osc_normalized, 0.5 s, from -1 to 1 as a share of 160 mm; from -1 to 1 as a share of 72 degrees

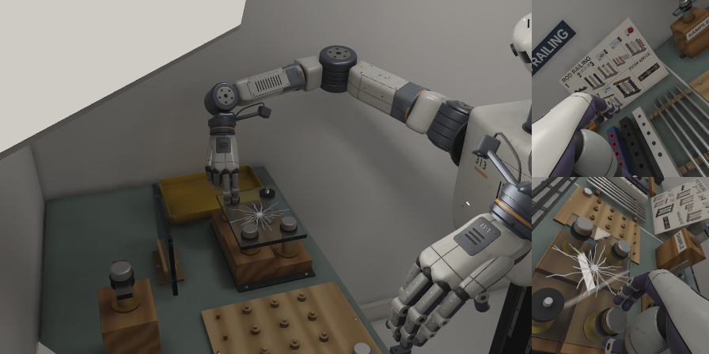R 553 -369 924, -1 -1 -100, 23 97 -1, 43, tips 15 18 124, 23 76 125, 6 76 125, -10 40 65, -22 40 58. L 459 306 1137, 0 0 -100, -100 0 0, 96, tips 15 12 123, 21 -106 124, 4 -106 125, -13 -107 122, -28 -104 102. Base. Camera 798 692 1596, -26 -83 -50, -96 30 0

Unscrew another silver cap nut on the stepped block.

[-0.001, 0.000, 0.001, 0.000, -0.001, -0.636, 0.11, 0.000, 0.000, 0.000, 0.000, 0.000, 0.000, 0.000, 0.000, 0.000, 0.000, 0.000, 0.000, 0.002, -0.004, 0.006, 0.000, 0.000, 0.000, 0.000, 0.000, 0.000, -1.00, 0.000, 0.000, 0.000, 0.000, 0.000, 0.000, 0.000, 0.000, 0.000, 0.000, 0.000, 0.000, 0.000, 0.000, 0.000, 0.000, 0.000, 0.000]
